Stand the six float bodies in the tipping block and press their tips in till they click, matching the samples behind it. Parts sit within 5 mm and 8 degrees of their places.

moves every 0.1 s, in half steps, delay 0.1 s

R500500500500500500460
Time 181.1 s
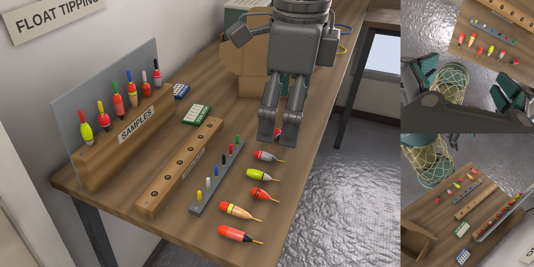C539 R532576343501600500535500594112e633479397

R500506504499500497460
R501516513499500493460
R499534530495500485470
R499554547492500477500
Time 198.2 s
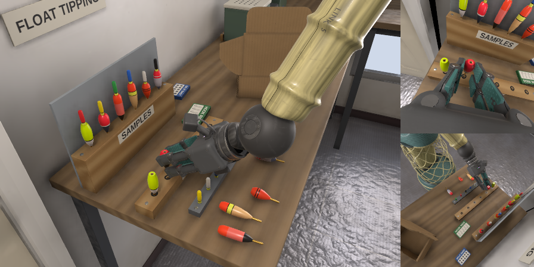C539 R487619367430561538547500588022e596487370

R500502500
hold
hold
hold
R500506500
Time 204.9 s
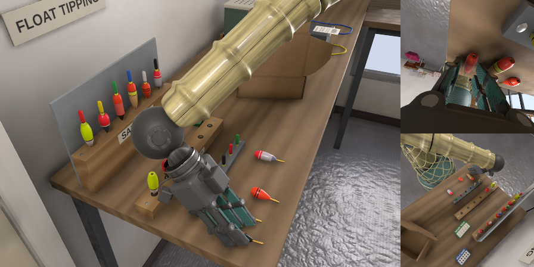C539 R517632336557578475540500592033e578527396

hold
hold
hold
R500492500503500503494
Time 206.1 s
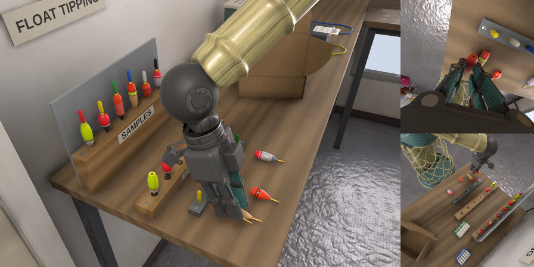C539 R514622342525596490542499591018e592508396

R484480539516502535500
R485482543516500535500
R484482545517500533500
R482484545517502533500
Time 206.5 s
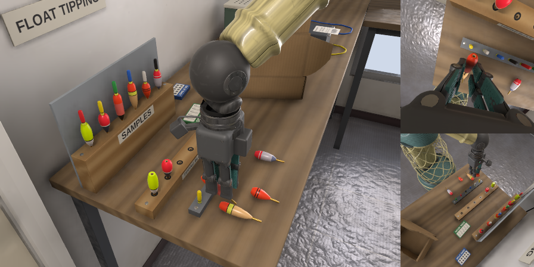C539 R510617352500600502543498590018e602497395

R481486546516502535500e536454475
R481486546516502535500e532454468
R481488546516502535500e524452449
R480490544519502533500e514448428
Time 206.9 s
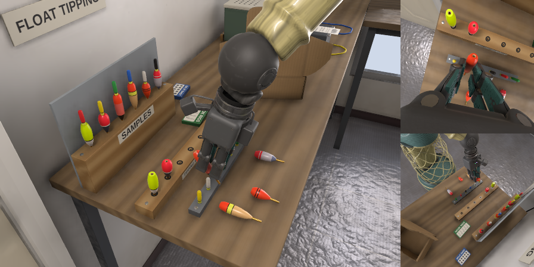C539 R506615362475596514545499590018e610487390

R479492541517502533500
R480494535514502529500
R484496528514500525500
R485498526513500522500e477476390
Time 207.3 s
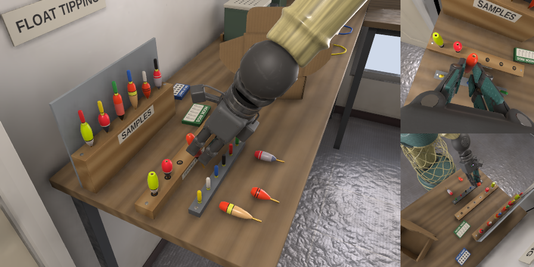C539 R502613371454585524546499589018e611477372

R485504522512502520500e479498451
R482510519512502520500e486516518
R480512518511502522500e492530570
R476512516509500521500e493544605
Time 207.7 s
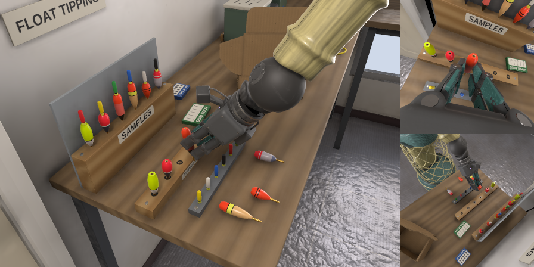C539 R499615376442575532546498589018e607476361

R473512513510500523500e489552608
R478514511509500521500e487546575
R486510507506500513500e489532543
R495506502
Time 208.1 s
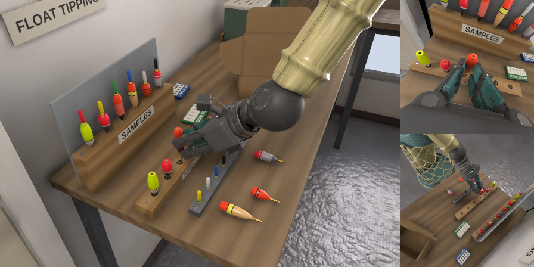C539 R494617378432564536547500588018e604485380

R498504499501500503500
R500506500
hold
R501502498
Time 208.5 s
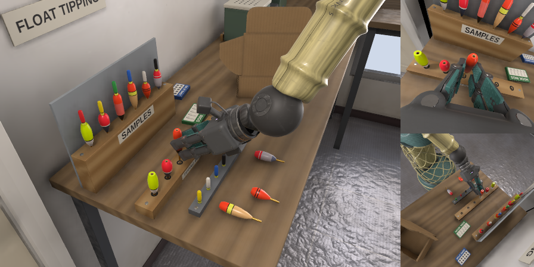C539 R493619379431562537547500588018e603488383

hold
hold
R500506500
R499514502
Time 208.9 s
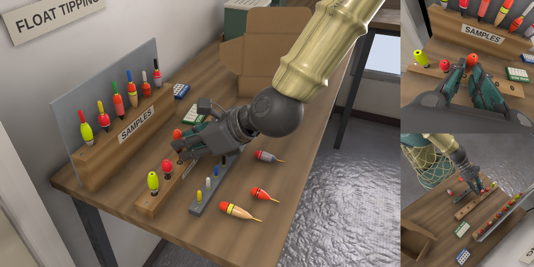C539 R493619379431562537547500588018e603488383

R499520502
R500520500
R501518498
R500516500
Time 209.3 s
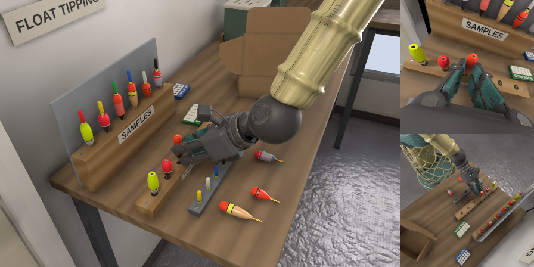C539 R493623379431562537547500588018e601491385

R500510500
hold
hold
R500500500500500500514
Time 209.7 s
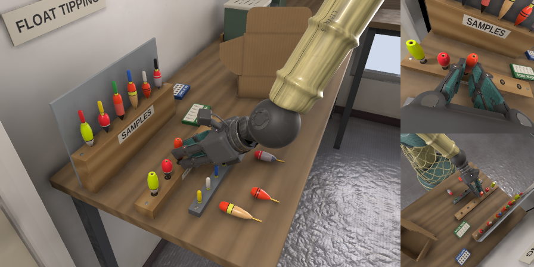C539 R493625379431562537547500588018e600492386

hold
hold
hold
hold
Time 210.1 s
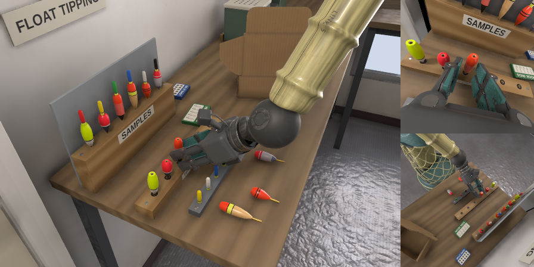C539 R493625379431562537547500588032e600493386

hold
R505496498498500495500
R511492494496500490500
R520484487490500481500e514456443
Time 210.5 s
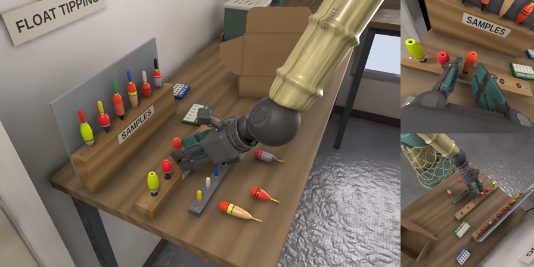C539 R494625379432564536547500588032e600492385

R527482481486500475500
R522482478487500478500
R516488483490500481500
R512492487492500482500e495468399
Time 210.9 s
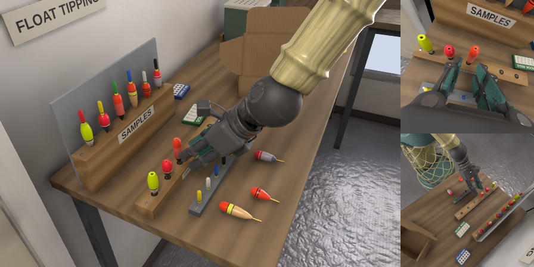C539 R499621375443577530547500588032e603482371

R512492487492502482500e498476424
R512490486491502484500e508490486
R512494487490500483500e517504548
R512496487490500481500e520514579
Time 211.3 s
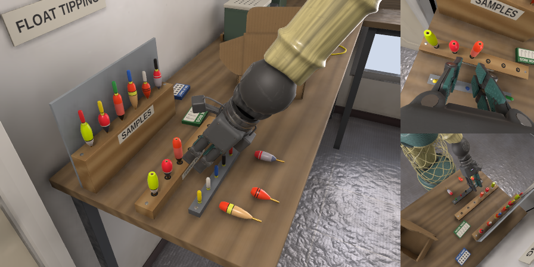C539 R501619372454585525547500588032e604477358

R514496482489500478500e518522589
R517496474485500473500e514534600
R519496473483500467500
R517496473482500465500
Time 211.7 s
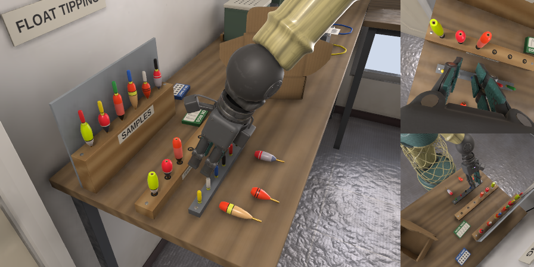C539 R504618367470594517547500588032e608481376

R516496470482500465500
R517496468481500467500
R516498470481500467500
R515500474483500467500e473550536
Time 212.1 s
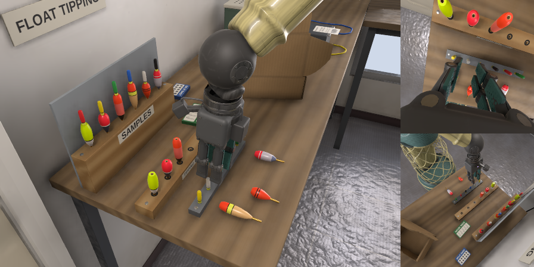C539 R508617361495600503547500588032e606491391

R515502474483500467500e468548526
R515504474484500465500e465546518
R517506474484500465500e463548513
R516512476481500467500
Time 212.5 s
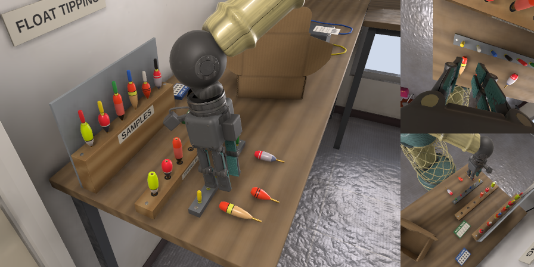C539 R511617356517598492547500588032e600501397

R517516479481500467500
R517522485483500467500
R516526487486500471500
R514528491487500473500
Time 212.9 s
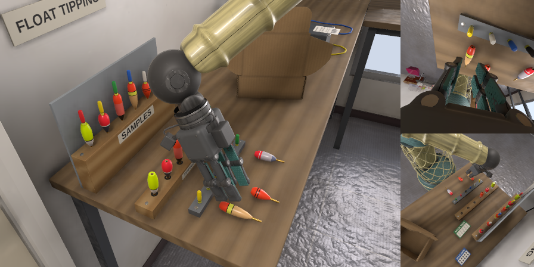C539 R515621351543587477547500589032e592512399

R511522494489500478500
R508514497493500486500
R505506498
hold
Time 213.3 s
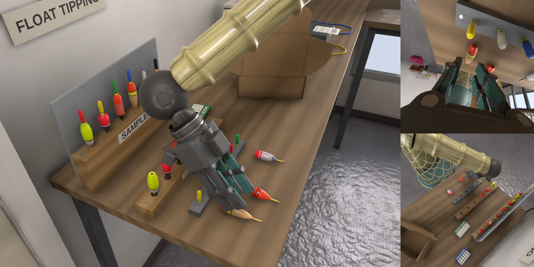C539 R517625350554579472546500589032e586520400

R501500498500500500500
hold
hold
R500510500
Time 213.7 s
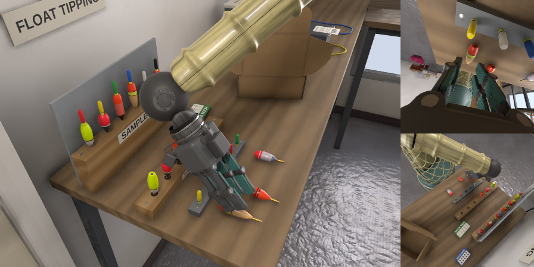C539 R517625350555579471546500589032e586520400

R501522498501498498500
R499528497e488520502
R499526497
R500518500
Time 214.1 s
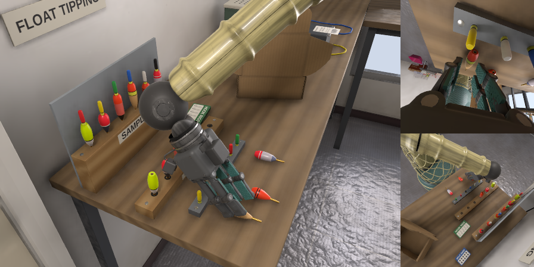C539 R517630349556578472546499589032e584523400

R500510500
R500504500
hold
R500500500500500500483
